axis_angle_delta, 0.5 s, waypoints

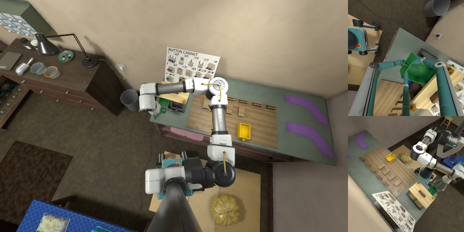R 469 63 156, 24 -13 -96, 89 -37 27, 31, tips 0 -17 201, 21 13 199, -22 12 200. Base. Camera 97 -8 1032, 35 -3 -94, -9 -100 0

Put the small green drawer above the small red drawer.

position: 3.9 -1.6 -0.2; rotation: -0.66 0.13 0.74 0.7; gripper: 1.7; thumb: 0.0 1.3 -0.4; index: -0.2 -0.9 -0.2; middle: 0.2 -1.0 -0.2
base: 0.0 0.0 0.0
